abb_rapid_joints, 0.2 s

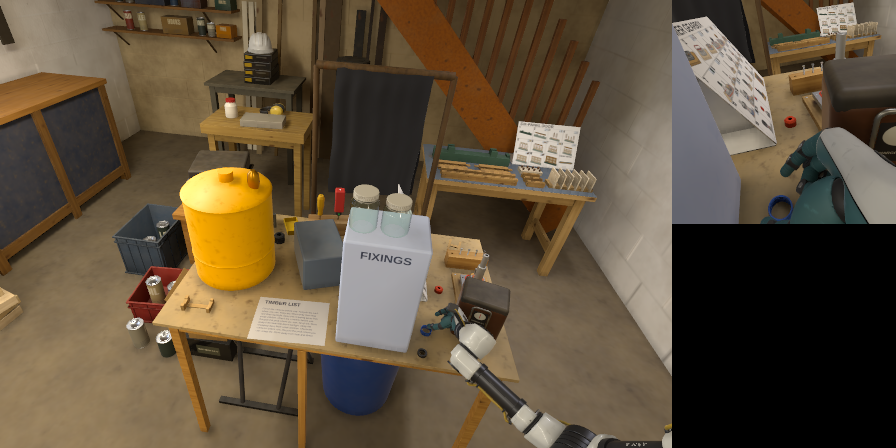R joints 17 9 78 -29 -50 102, 603 -370 105, 68 13 -72, 23 -97 5, 28, tips 15 17 125, 15 77 125, 6 43 74, -10 40 66, -22 39 60. Torso joints 408. Base. Camera 226 439 1038, 60 -55 -57, -65 -76 5
MoveAbsJ [17.4,8.7,78.2,-28.8,-49.7,101.7], vmax, fine, tool0;
g_MoveTo 28.1;
Set_thumb [15.1,17.1,124.6];
Set_index [15.3,76.9,125.5];
Set_middle [6.4,43.5,74.4];
Set_ring [-9.9,40.2,65.7];
Set_little [-21.6,38.7,59.9];
Set_torso [408.3];
Set_base [0.0,0.0,0.0];

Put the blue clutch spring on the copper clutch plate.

MoveAbsJ [21.8,6.5,66.3,-40.4,-49.9,117.7], vmax, fine, tool0;
Set_thumb [15.0,17.1,124.6];
Set_middle [6.6,43.5,74.0];
Set_little [-21.4,38.8,60.1];
Set_base [0.1,0.1,0.0];
